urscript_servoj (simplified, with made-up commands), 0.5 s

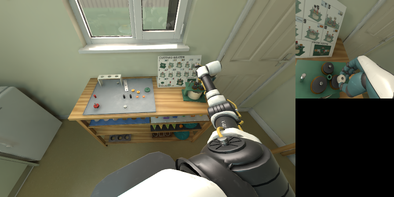R joints 30 51 59 17 -71 44, 440 -723 1020, -1 0 -100, 42 -91 0, 11, tips 14 31 124, 24 60 126, 6 55 125, -10 43 56, -22 42 51. Torso joints 441. Base. Head -25 48. Camera 64 -40 1542, 60 -28 -75, -42 -91 0
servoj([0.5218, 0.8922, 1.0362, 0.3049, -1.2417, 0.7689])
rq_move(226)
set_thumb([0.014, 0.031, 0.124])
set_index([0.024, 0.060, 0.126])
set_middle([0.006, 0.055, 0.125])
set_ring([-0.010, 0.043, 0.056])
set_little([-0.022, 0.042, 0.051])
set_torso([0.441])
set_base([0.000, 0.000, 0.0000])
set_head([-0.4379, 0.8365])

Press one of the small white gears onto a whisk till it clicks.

servoj([0.4459, 0.9129, 1.0717, 0.3425, -1.1844, 0.8257])
rq_move(255)
set_thumb([0.018, 0.049, 0.118])
set_index([0.022, 0.048, 0.122])
set_middle([0.006, 0.050, 0.123])
set_little([-0.022, 0.042, 0.050])
set_base([0.000, 0.000, 0.0002])
